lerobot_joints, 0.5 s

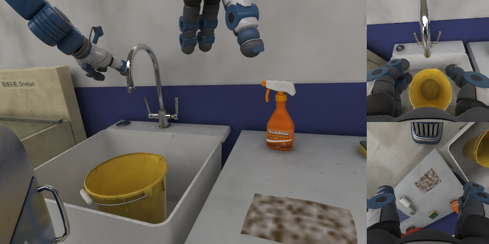R joints -31 40 -3 97 -19 55 -48, 446 35 1228, 0 0 -100, 0 100 0, 115, tips 0 -72 116, 15 70 117, -15 70 117. L joints 94 29 50 136 17 -48 44, 346 527 1153, 56 56 -62, 71 -71 0, 60, tips 0 42 116, 16 -40 117, -15 -41 117. Torso joints 404. Camera 275 -274 1243, 32 89 -34, 92 -37 -11
{"right_j1.pos": -31.4, "right_j2.pos": 40.2, "right_j3.pos": -2.7, "right_j4.pos": 97.0, "right_j5.pos": -19.4, "right_j6.pos": 54.5, "right_j7.pos": -47.9, "right_grip.pos": 100, "right_thumb_x.pos": 0.0, "right_thumb_y.pos": -71.6, "right_thumb_z.pos": 115.8, "right_index_x.pos": 15.3, "right_index_y.pos": 70.4, "right_index_z.pos": 117.4, "right_middle_x.pos": -15.3, "right_middle_y.pos": 70.4, "right_middle_z.pos": 117.4, "left_j1.pos": 93.8, "left_j2.pos": 29.0, "left_j3.pos": 49.8, "left_j4.pos": 136.3, "left_j5.pos": 17.4, "left_j6.pos": -47.6, "left_j7.pos": 44.4, "left_grip.pos": 52, "left_thumb_x.pos": 0.0, "left_thumb_y.pos": 42.0, "left_thumb_z.pos": 115.5, "left_index_x.pos": 15.7, "left_index_y.pos": -40.4, "left_index_z.pos": 117.3, "left_middle_x.pos": -15.0, "left_middle_y.pos": -40.6, "left_middle_z.pos": 117.4, "t1.pos": 403.6}

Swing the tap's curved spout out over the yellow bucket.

{"done": true}
